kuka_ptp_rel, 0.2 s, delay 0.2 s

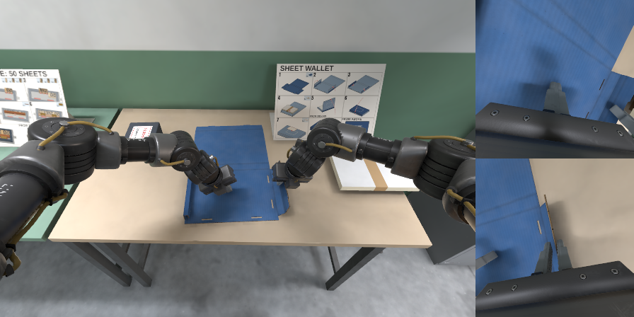R joints 69 26 -88 87 -63 -31 -40, 597 -152 869, 34 12 -93, 4 -99 -12, 12. L joints 76 14 -110 79 -38 -15 -15, 593 33 837, 29 -33 -90, 20 -89 40, 0. Torso joints 815. Base. Head 0 48. Camera 127 -1 1509, 67 0 -74, 0 -100 0

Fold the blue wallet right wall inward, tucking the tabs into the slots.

R: PTP_REL {A1 -0.02, A2 0.04, A3 0.00, A4 0.16, A5 -0.01, A6 -0.11, A7 0.10}
